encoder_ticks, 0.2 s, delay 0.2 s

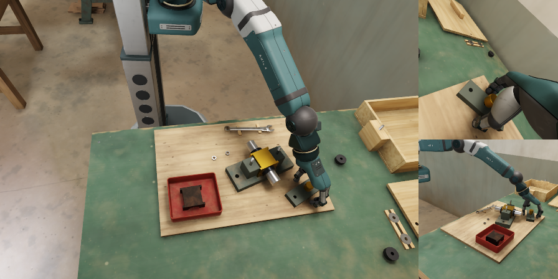R joints 60 74 47 22 -1, 457 -663 28, -1 0 -100, 51 -86 0, 62, tips 15 8 125, 21 86 125, 4 85 125. Torso joints 694. Base. Camera 114 -972 725, 7 57 -82, 100 -3 7
2733,2887,2583,2302,2038,62,15,8,125,21,86,125,4,85,125,694,0,0,2048

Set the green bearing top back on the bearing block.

2733,2887,2585,2299,2039,53,15,12,125,21,80,125,4,80,125,694,0,0,2048
